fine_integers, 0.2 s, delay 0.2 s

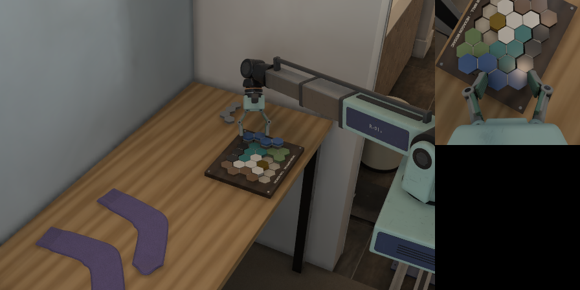R 665 -237 52, -28 51 -82, 88 48 0, 77. Base. Camera 41 1274 1194, 37 -72 -59, -89 -46 0
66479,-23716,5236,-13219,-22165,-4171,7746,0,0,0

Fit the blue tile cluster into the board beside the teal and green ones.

66484,-23677,4616,-13230,-22153,-4162,6557,2,3,0
